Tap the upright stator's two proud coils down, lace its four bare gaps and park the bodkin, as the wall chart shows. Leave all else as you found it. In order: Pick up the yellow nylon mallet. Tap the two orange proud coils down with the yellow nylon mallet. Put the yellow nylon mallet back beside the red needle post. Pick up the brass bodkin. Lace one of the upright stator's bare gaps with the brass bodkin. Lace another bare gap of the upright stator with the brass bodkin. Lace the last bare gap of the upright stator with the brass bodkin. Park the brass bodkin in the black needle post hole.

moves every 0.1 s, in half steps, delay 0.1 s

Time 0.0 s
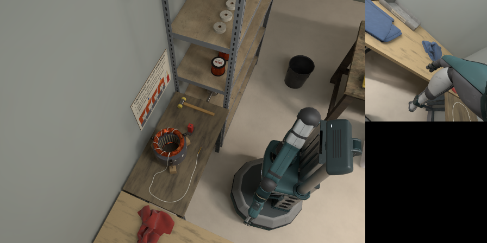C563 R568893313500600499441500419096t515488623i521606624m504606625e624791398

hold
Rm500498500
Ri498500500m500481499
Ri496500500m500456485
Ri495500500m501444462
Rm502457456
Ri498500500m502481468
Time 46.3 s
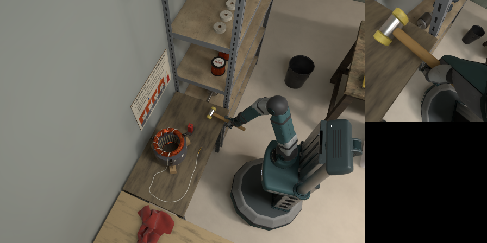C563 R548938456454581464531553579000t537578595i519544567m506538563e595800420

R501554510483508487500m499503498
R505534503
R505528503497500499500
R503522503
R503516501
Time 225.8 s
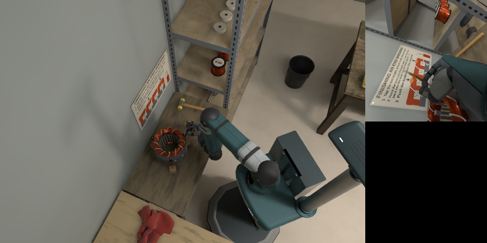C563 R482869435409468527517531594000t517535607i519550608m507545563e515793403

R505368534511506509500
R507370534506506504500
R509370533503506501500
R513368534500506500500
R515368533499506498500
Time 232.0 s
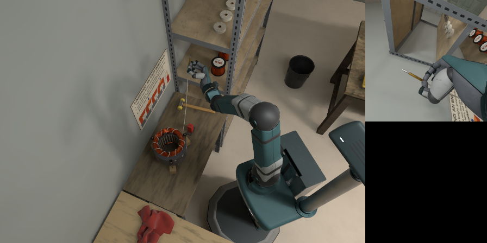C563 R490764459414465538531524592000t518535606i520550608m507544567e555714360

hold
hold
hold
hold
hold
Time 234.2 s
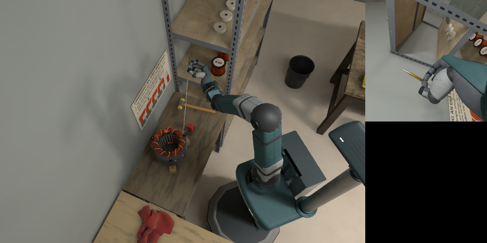C563 R491764459412472539535518592000t518535607i519550608m507544567e556713358

R522586495520510407500
R516590497520504407500i501494496m500500498
R512594498521498409500t501506498
R508594499520494412500m500501499
R506596500520490414500t501506497
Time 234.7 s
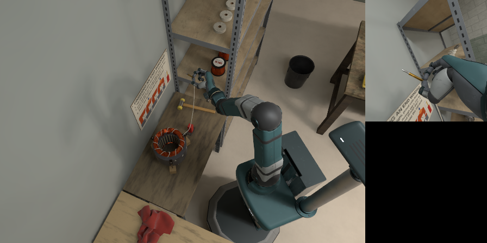C563 R496789458417535544534469589000t518535607i522550608m507545564e557714360

R503598501520486418500t501504498
R499602503521484422500i498495497
R495606504523480423500t501503498i498496497m500499502
R493608504524478425500i499497498m500499503
R489612506525476429500m500499503
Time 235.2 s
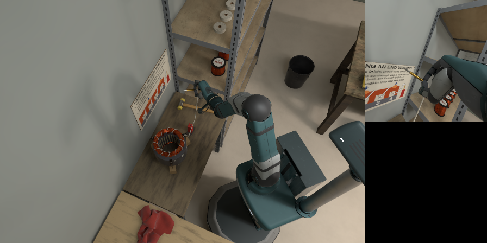C563 R497817459452574547489442581000t518535607i519550608m507545564e551719371

R486616509527474428500m500500503
R481620513528472430500t501504498i501496497m500500501
R477622514528470432500t500505498
R475626514529470434500i501495497m500500498
R475628514530470436500t500506498
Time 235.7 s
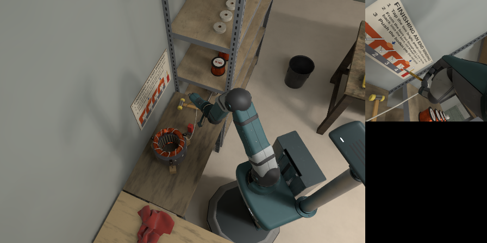C563 R495848463489579560436448557000t518535607i519550608m507544567e539735389

R475626514530470442500i501494496m500500497
R478628511527472447500m500501498
R482628508527476453500t501506497
R484628503527478460500
R486626502527480468500
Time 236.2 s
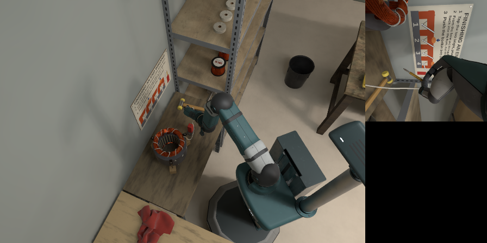C563 R490881467507562578407476527000t518535607i519550608m507545563e526762403

R487626500528484476500
R491600499522488484500
R495550497513494494500
R497510499
R499498498t500505497i501495496m500500499
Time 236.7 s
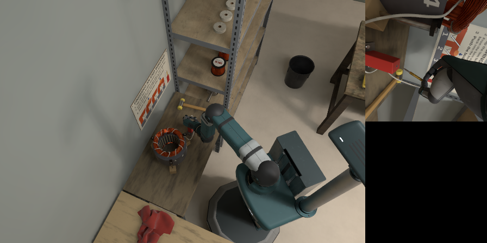C563 R488903468507546589402488514000t518535607i519550608m507545563e521791408

Rt500503498i501496497m500499500
Rm500499502
Rt500503499m500499503
R498500501m500500503
Rm500500503
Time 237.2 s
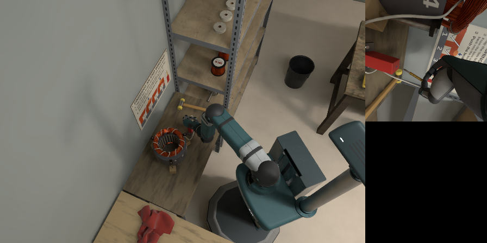C563 R488903468507546589402487514000t518535607i519550608m507544565e521792408

hold
hold
R499502492504496494500
R498504486508494487500
R496504482510492484500
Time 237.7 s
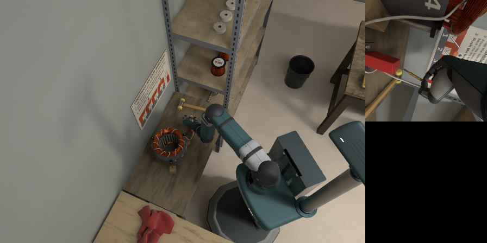C563 R488903467506544590401489512000t518535607i519550608m507544568e521792407

R499504484510492486500
R501506489
R499508496503498497500
R498504501499500498500
R500502500
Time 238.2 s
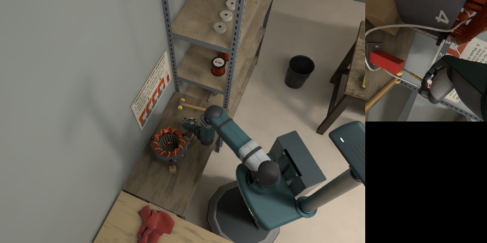C563 R487905464506538592400497507000t518535607i519550608m507544568e519794407

hold
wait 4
R499502498
hold
hold
R498502501
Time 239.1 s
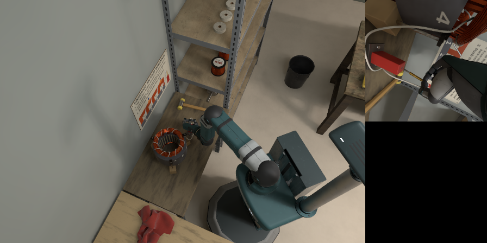C563 R487905464506539592400497507000t518535607i519550608m507544568e519794406

R500506500
R499506498
R499506498
R499506498
hold
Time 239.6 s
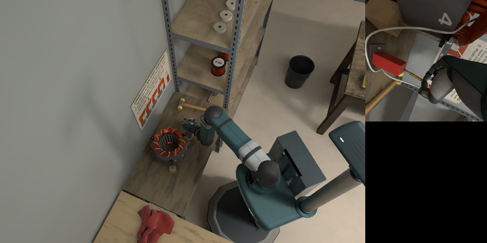C563 R487906464506539592400497507000t518535607i519550608m507544568e519795406

R500502500
hold
hold
R499502496496500499500
R498504494493500498500
R498506492489500499500
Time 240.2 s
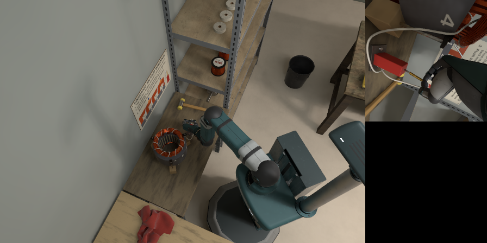C563 R487907464506540592400498507000t518535607i519550608m507544568e519795406

R499506492487502500500
R500506494487502500500
R498504494489502499500
R499506496492502501500
R499508498492502501500
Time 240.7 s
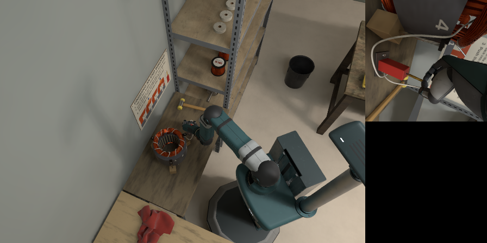C563 R487909462507548587400499509000t518535607i519550608m507544568e519793406

R500506500494502500500
R500502500
hold
hold
Rt500503499i501497498
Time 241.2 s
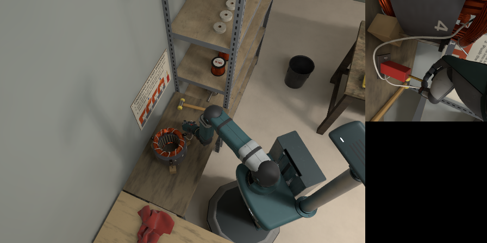C563 R487910462508552585400499510000t518535607i519550608m507544568e519792406

Rt500501500i500499500
Rt500499500i500501500
Rt500496500i499503500
Rt500494500i499505500
Ri499510500m500500503
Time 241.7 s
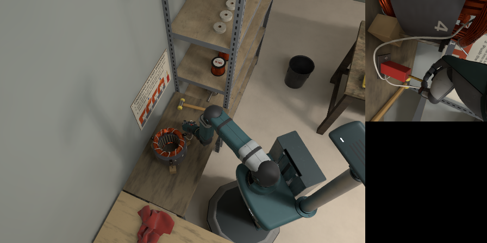C563 R487910462508552585400499510000t518533607i519551608m507544568e519792406

Rt500501500m500500502
Ri499505499m499501503
R500498500t500504499m499500504
R501494502494504502500
R500490506487506504500m500499503
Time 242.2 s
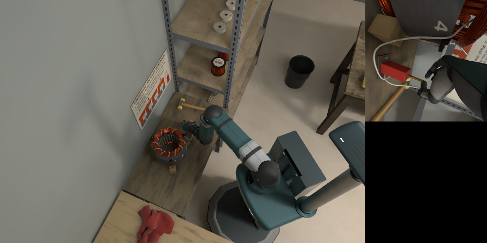C563 R487910462508552585400499510005t518532607i518561608m506544571e519792406

R501486508483508506500
R501486508485508505500
R501490504491506505500
R501496502
hold
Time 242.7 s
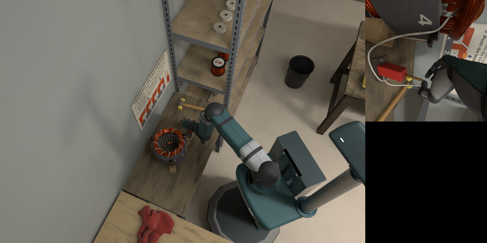C563 R487908463510561578401497516004t518533606i518561608m506543574e520787406

hold
hold
Rt500504500i501495500
hold
hold
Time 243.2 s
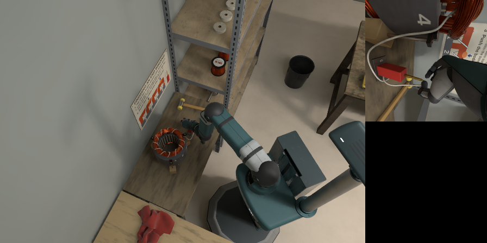C563 R487908463510561578401496516003t518534606i518560608m506543574e520787406

Ri500495500
Ri500495500
Rt499502500i500495500
Rt500503500i501495499
Rt500504500i501495499
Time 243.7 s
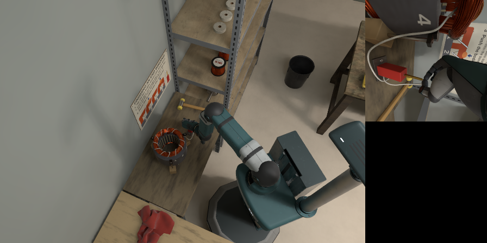C563 R487908463510561578401496516000t518537606i519553608m506543574e520787406

Rt500504500
Rt500505497i501495497
Rt501512492i502488491m500500497
Rt502519487i504483486
Rt502519487i504482486m500500497
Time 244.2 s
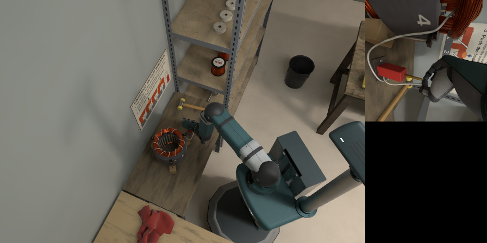C563 R487908463510561578401496516000t518538607i520551608m506543573e520787406

Rm500500497
Rt501515491i503486490m500500497
Rt501511494i502490494m500500497
Rt501509495i502491495m500500497
Ri502491494m500500497
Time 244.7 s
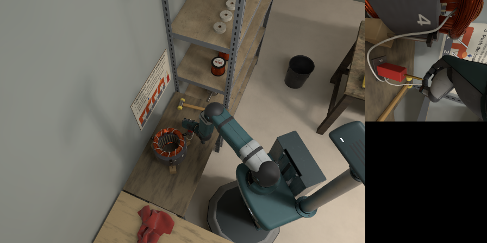C563 R487908463510561578401496516000t518539607i519551608m506544567e520787406

R500502500m500500497
R500508500t501510494m500500497
R500512500t501511494i502490493m500501498
R500514500t501513493i503489492m500501498
R498514501t501515491i503487490m500501499
R500516500t501512493i502489492
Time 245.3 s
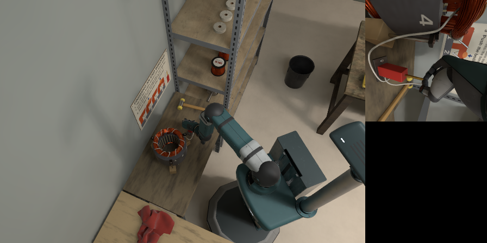C563 R487909463510561579401496516000t518539607i519550608m506544563e520788406

R500516500t501509495i502492495m500500501
R500518500t500506497i501494497m500500503
R501516502499500498500t501505498i501496498m500499504
Rm500499505
Ri501495497
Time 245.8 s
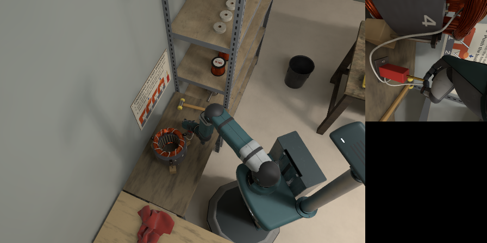C563 R487910463510561578401496516000t515538605i519551608m506544566e520789406

hold
Rt504507498i501494496
hold
hold
Rt504508497i501492495
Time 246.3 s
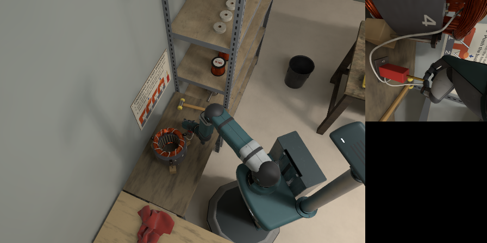C563 R487910463510561578401496516000t515538605i520551608m506544569e520789406

hold
Rt504509497i501491495m500500499
Rt504510496
R500508500t504507498i501494496
R501502502t502497502i499507499m500500502
R501500502t501484502i498519500m500501504
R501500502t501480502i497523500
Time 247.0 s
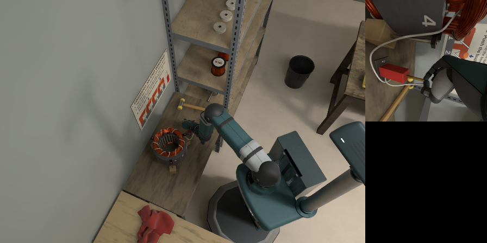C563 R487910463510562578401496516000t514539605i519551607m507544568e520788406

Rt500482500i498519501m500500502
Rt500489500i499511500m500499503
R500484487498500501500t500496500
R496456468497498503500t501499500
R492430456496498506500
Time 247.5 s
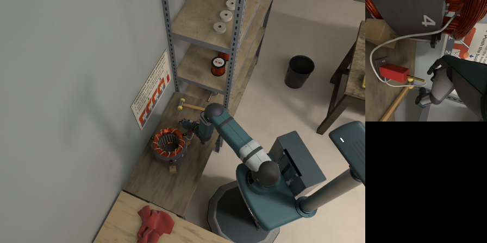C563 R487909462510562578401496516028t515517607i516576608m507543574e520787406

R495420459493500504500
R496414470485504507500
R496410480477510507500
R498408486471514507500
R501410491468516506500
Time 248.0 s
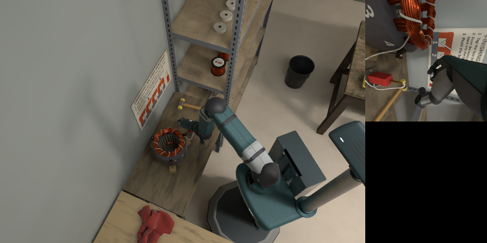C563 R485889453508570571402493519028t516517607i516577608m507543574e520764400

R509412495468520506500
R518416498470522505500
R531418498472522505500
R546420498473524502500
R556424497473528502500
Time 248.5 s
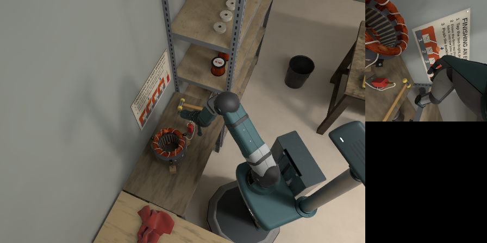C563 R489867451514586548407495537028t516517607i516577608m507543574e530740390

R565426498472530503500
R556442499477524501500
R532470502487514500500
hold
hold
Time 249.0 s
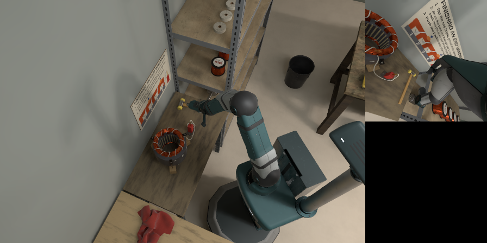C563 R502852449520594527417502555028t516517607i516577608m507543574e542727381

hold
hold
hold
R503500501
hold
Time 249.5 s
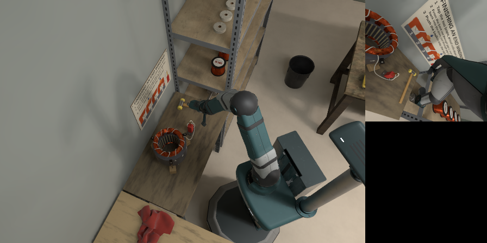C563 R502852449521594527417503556028t516517607i516577608m507543574e542727381

hold
hold
hold
hold
hold
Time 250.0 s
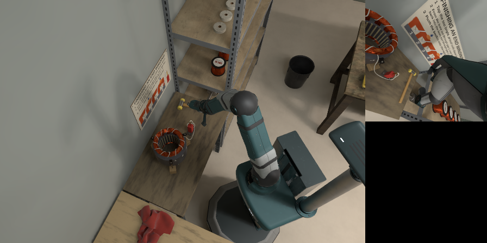C563 R502852449521594527417503556028t516517607i516577608m507543574e542727381

hold
hold
hold
hold
hold
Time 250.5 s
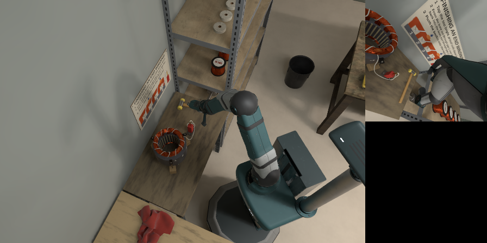C563 R502852449521594527417503556028t516517607i516577608m507543574e542727381

done
